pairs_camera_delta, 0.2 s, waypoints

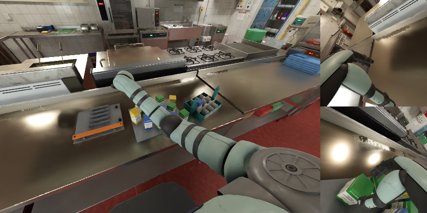R -137 -53 667, -3 71 70, 42 -63 65, 52, tips 12 7 104, 17 72 105, 4 72 105. L -618 90 215, -3 71 71, 88 35 -32, 81, tips 13 10 103, 18 -89 104, 3 -90 105. Base. Head -22 41. Camera 568, 3 -71 -71

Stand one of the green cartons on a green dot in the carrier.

R: position x=+1 y=+12 z=+12 grip=+1 thumb thumb_x=+0 thumb_y=+0 thumb_z=+0 index index_x=+0 index_y=+0 index_z=+0 middle middle_x=+0 middle_y=+0 middle_z=+0 | L: position x=+0 y=+0 z=+0 rotation rx=+0.0 ry=-0.1 rz=+0.1 | base forward=+0 left=+0 turn_left=+0.0 | head pan=+0.2 tilt=+0.0
